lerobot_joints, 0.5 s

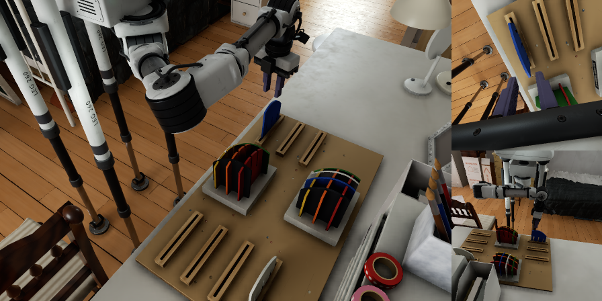R joints 44 102 -74 131 109 -94 11, 556 136 202, 0 0 -100, 98 -21 0, 28. Torso joints 564. Base. Camera 828 -584 773, -34 59 -73, 86 51 1
{"j1.pos": 44.5, "j2.pos": 101.9, "j3.pos": -74.0, "j4.pos": 130.7, "j5.pos": 109.4, "j6.pos": -94.0, "j7.pos": 10.6, "grip.pos": 26, "t1.pos": 564.2, "forward.pos": 0.0, "left.pos": 0.0, "turn_left.pos": 0.0}

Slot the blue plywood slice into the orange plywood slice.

{"j1.pos": 42.0, "j2.pos": 98.8, "j3.pos": -78.1, "j4.pos": 132.2, "j5.pos": 104.1, "j6.pos": -92.6, "j7.pos": 4.5, "grip.pos": 28, "t1.pos": 564.3, "forward.pos": -0.1, "left.pos": 0.1, "turn_left.pos": 0.0}
